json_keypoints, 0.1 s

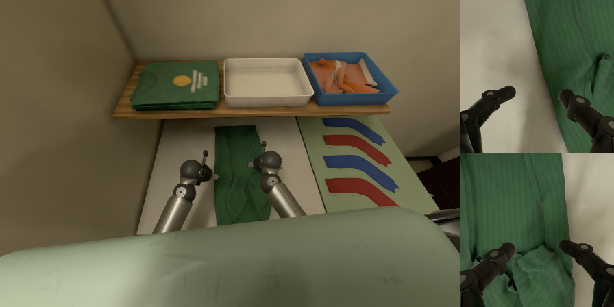R 472 -194 875, 41 -5 -91, -6 -100 3, 50, tips 0 -34 145, 23 103 129, 0 33 146, -23 103 129. L 448 66 874, 34 -14 -93, -40 -92 0, 49, tips 0 34 145, 23 -100 131, 0 -33 146, -23 -99 133. Base. Head -6 59. Camera 120 -8 1596, 51 -6 -86, -11 -99 0
{"right": {"points": [422.4, -188.2, 984.3, 473.7, -159.7, 874.0, 469.5, -229.1, 876.0], "thumb": [0.0, -34.4, 144.8], "index": [23.0, 103.1, 128.8], "middle": [0.0, 32.8, 146.1], "ring": [-23.0, 102.7, 129.1]}, "left": {"points": [407.4, 83.5, 985.3, 434.1, 34.4, 873.6, 461.8, 98.0, 873.8], "thumb": [0.0, 34.4, 144.6], "index": [23.0, -100.4, 131.2], "middle": [0.0, -32.7, 146.3], "ring": [-23.0, -98.6, 132.7]}, "base": [0.0, 0.0, 0.000], "head": [-0.110, 1.026]}

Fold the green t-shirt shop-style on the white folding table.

{"right": {"points": [423.5, -176.0, 973.8, 474.9, -145.0, 864.2, 473.2, -214.9, 866.0], "thumb": [0.0, -34.3, 144.9], "index": [23.0, 102.3, 129.4], "middle": [0.0, 32.6, 146.1], "ring": [-23.0, 103.1, 129.0]}, "left": {"points": [407.3, 83.6, 985.1, 433.9, 34.4, 873.4, 461.8, 98.2, 873.6], "thumb": [0.0, 34.1, 144.7], "index": [23.0, -103.3, 128.4], "middle": [0.0, -32.5, 146.3], "ring": [-23.0, -102.8, 128.6]}, "base": [0.2, 0.0, 0.000]}
